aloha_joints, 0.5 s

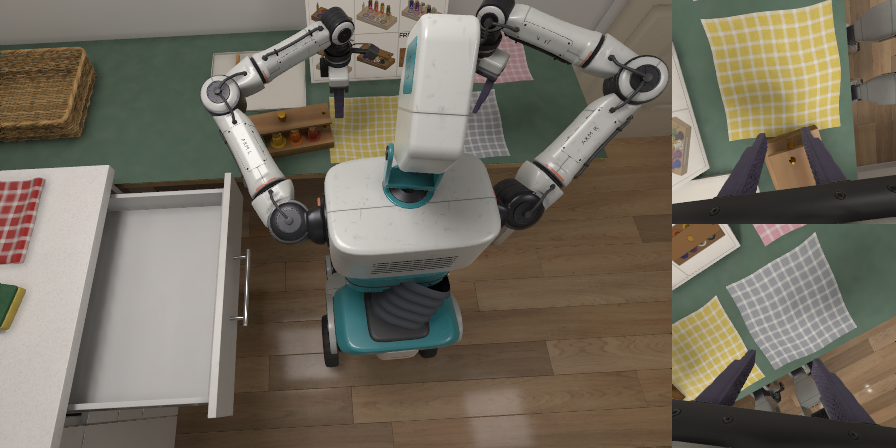R joints 140 45 -113 107 -54 94 -83, 386 -210 178, 0 0 -100, -65 -76 0, 85. L joints 108 28 -89 92 107 -99 -27, 456 104 110, -1 0 -100, -100 6 1, 52. Torso joints 205. Base. Camera -300 164 1002, 40 -2 -92, -9 -100 -2
[1.887, 0.482, -1.553, 1.609, 1.866, -1.721, -0.473, 0.40, 2.438, 0.787, -1.973, 1.865, -0.944, 1.648, -1.456, 0.66, 0.205, 0.000, 0.000, 0.000]

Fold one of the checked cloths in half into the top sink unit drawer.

[1.837, 0.497, -1.576, 1.650, 1.821, -1.671, -0.469, 0.40, 2.430, 0.651, -2.044, 1.828, -0.914, 1.523, -1.081, 0.55, 0.205, 0.000, 0.000, 0.000]
